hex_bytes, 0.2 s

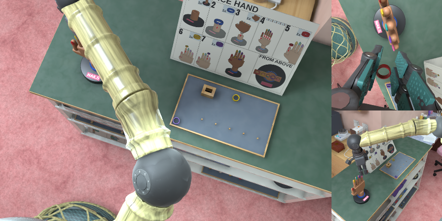R -207 1065 501, 5 100 -5, 80 -1 60, 25. Camera 1343, 0 96 27, 100 0 0

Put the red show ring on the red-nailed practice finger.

9C670F6D97DB7E86E8CFE
